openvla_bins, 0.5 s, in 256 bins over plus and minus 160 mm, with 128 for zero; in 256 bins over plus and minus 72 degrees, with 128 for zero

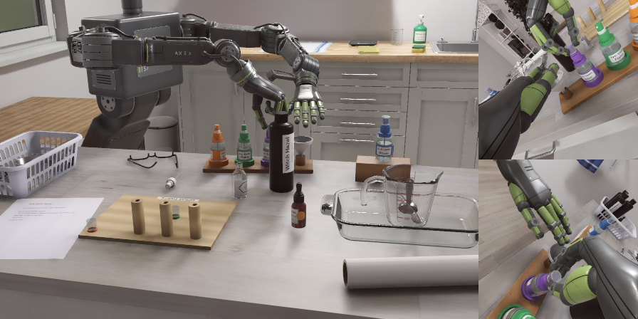R 80 -93 1461, 5 93 37, 100 -7 4, 12, tips 14 33 124, 24 60 126, 6 59 125, -10 43 56, -22 42 51. L 173 -79 1572, 0 100 2, 10 -2 100, 28, tips 56 -104 74, 27 -143 97, 4 -150 106, -17 -145 97, -40 -122 85. Base. Camera 512, -3 -95 -32

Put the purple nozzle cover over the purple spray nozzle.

127 127 128 128 127 128 88 127 111 131 129 144 130 128 142 129 128 127 130 128 128 129 128 128 128 128 128 128 74 128 128 128 128 128 128 128 128 128 128 128 128 128 128 128 128 128 128
